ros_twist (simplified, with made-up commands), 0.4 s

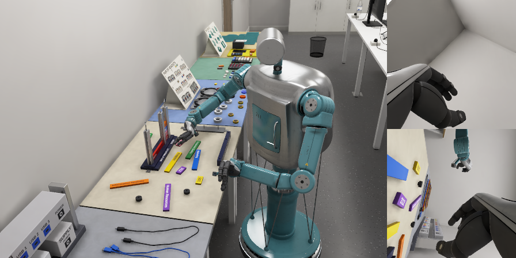R 471 -283 122, 93 11 -36, 3 94 35, 22, tips 16 21 124, 15 72 125, 6 44 74. L 542 236 221, 70 70 -17, -13 -12 -98, 32, tips 14 -23 125, 21 -70 125, 4 -70 125. Base. Camera 1105 1110 1005, -41 -78 -47, -87 49 -6

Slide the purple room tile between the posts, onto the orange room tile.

right_twist: {linear: {x: -0.078, y: 0.034, z: -0.005}, angular: {x: 0.10, y: 0.28, z: 0.66}}
right_gripper: {position: 0.024}
right_thumb: {thumb_x: 0.000, thumb_y: 0.000, thumb_z: -0.001}
right_index: {index_x: 0.000, index_y: 0.000, index_z: -0.001}
right_middle: {middle_x: 0.000, middle_y: 0.000, middle_z: 0.000}
left_twist: {linear: {x: 0.000, y: 0.000, z: 0.000}, angular: {x: 0.00, y: 0.00, z: 0.00}}
left_gripper: {position: 0.032}
left_thumb: {thumb_x: 0.000, thumb_y: 0.000, thumb_z: 0.000}
left_index: {index_x: 0.000, index_y: 0.000, index_z: 0.000}
left_middle: {middle_x: 0.000, middle_y: 0.000, middle_z: 0.000}
cmd_vel: {linear: {x: 0.000, y: 0.000}, angular: {z: 0.000}}
